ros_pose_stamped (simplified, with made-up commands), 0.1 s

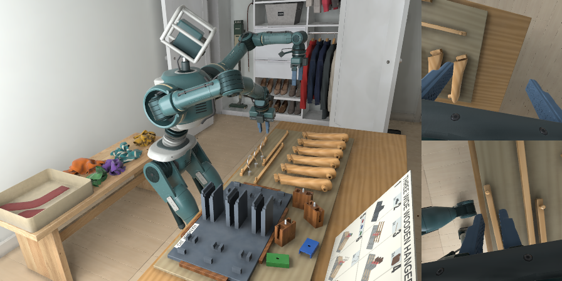R 343 152 89, -2 31 -95, 100 6 0, 24. L 424 420 272, 0 0 -100, 0 100 0, 110. Base. Camera 830 -1236 678, -45 80 -40, 88 47 -6
right_pose: {position: {x: 0.3434, y: 0.1523, z: 0.0892}, orientation: {x: -0.677, y: -0.719, z: -0.109, w: 0.115}}
right_gripper: {position: 0.0236}
left_pose: {position: {x: 0.4236, y: 0.4203, z: 0.2720}, orientation: {x: 0.000, y: -1.000, z: 0.000, w: 0.000}}
left_gripper: {position: 0.1100}
base: {forward: 0.0000, left: 0.0000, turn_left: 0.000}

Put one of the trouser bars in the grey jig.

right_pose: {position: {x: 0.3439, y: 0.1351, z: 0.0677}, orientation: {x: -0.684, y: -0.726, z: -0.052, w: 0.051}}
left_pose: {position: {x: 0.4236, y: 0.4205, z: 0.2718}, orientation: {x: 0.000, y: -1.000, z: 0.000, w: 0.000}}
base: {forward: -0.0001, left: 0.0000, turn_left: 0.000}
